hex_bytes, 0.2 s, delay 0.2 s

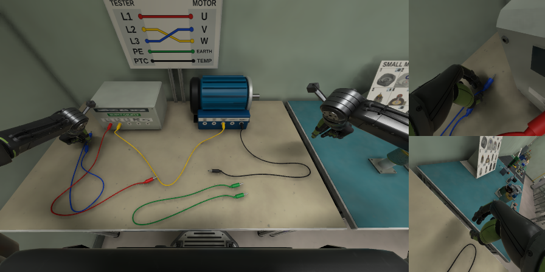R 438 441 356, -2 100 7, 95 0 30, 21, tips 15 29 124, 24 65 125, 7 65 125, -10 40 66, -22 39 60. L -566 565 421, -2 100 7, 98 3 -19, 17, tips 15 -32 123, 23 -64 125, 6 -63 125, -10 -41 65, -21 -39 59. Base. Head 0 52. Camera 583, 0 79 62, 100 0 0

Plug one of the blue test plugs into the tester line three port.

800800800800800800C7F8008008008008008008008008008008008008008008007FD804805800800800CD18007DE7FE80681B806800818804800800800800800800800800800800800
